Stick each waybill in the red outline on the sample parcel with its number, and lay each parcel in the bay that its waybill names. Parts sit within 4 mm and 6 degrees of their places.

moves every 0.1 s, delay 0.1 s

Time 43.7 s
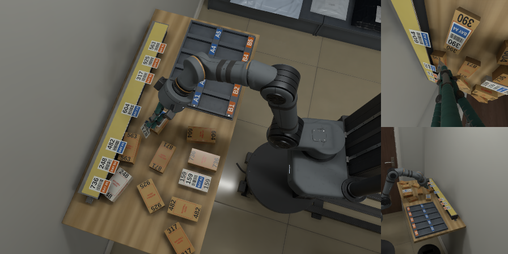C570 R463744339449580468567560543004e556674343

R508503473502482497500
R508503473502482497500
R508502472503482497500
R509503472503482497500
R509505472503482497500
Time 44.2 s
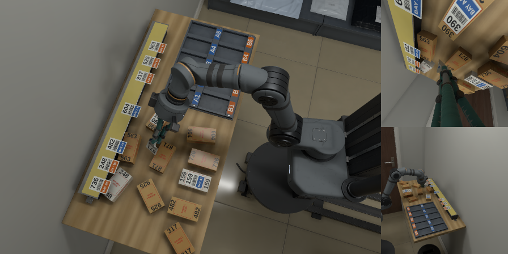C570 R467745324466584458552554566004e550676342

R508507476503482498500
R507512486502487499500
R506516497501492499500
R506516506
R504513509
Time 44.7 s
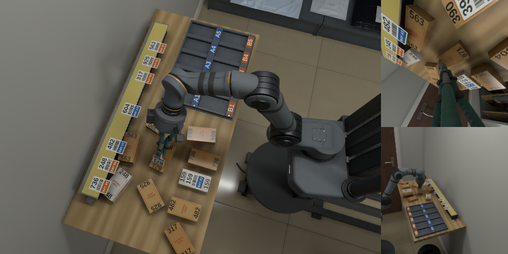C570 R471752318478587455539550577004e545679342

R503507507
hold
hold
hold
hold
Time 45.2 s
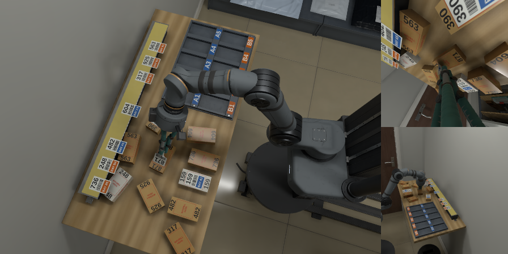C570 R472754320478586455539550577004e546679343

R501503501502500499500
R501505503503500498500
R501507503504501498500
R501507503505501498500
R501508502505500498500
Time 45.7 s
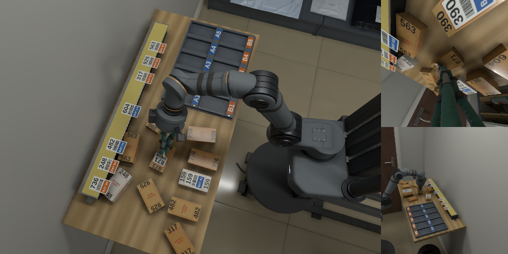C570 R472756321480589460541545580004e545679341

R501508502504500498500
R501508501
R501508501502500500500
R501508500502500502500
R501509500503500504500
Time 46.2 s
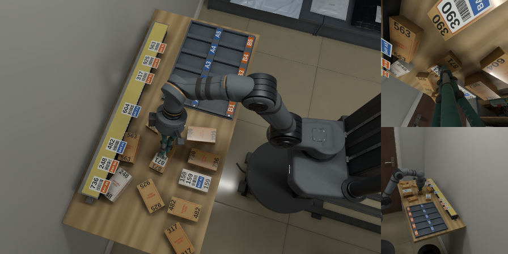C570 R473761322480592465541540582004e544679340

R501505500502500504500
hold
hold
R500503500501500499512
hold
